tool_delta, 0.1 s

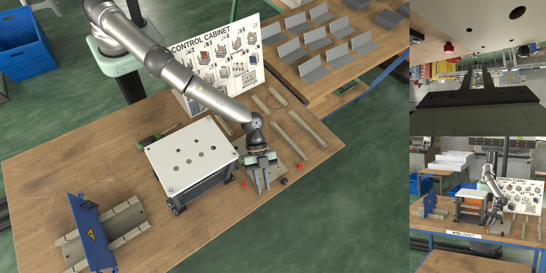R 212 689 176, 19 53 -82, 97 0 23, 20. Base. Camera 750, 2 88 47, 100 -2 0

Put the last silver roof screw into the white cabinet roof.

R508496509500500500500
